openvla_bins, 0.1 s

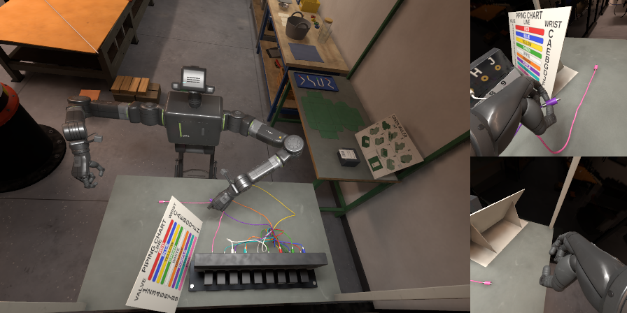R -578 102 919, 21 60 77, -15 80 -58, 15, tips 17 26 106, 17 68 108, 7 43 74, -10 40 66, -22 39 60. L -118 242 1128, -42 32 85, 59 -61 53, 2, tips 19 -34 106, 18 -58 108, 7 -45 62, -10 -43 56, -22 -42 51. Base. Camera 2057, 15 -56 -81

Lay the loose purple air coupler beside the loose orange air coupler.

128 128 128 128 128 128 39 128 128 128 128 128 128 128 128 128 128 128 128 128 128 128 132 125 126 125 136 140 0 128 128 128 128 128 128 128 128 128 128 128 128 128 128 128 128 128 128
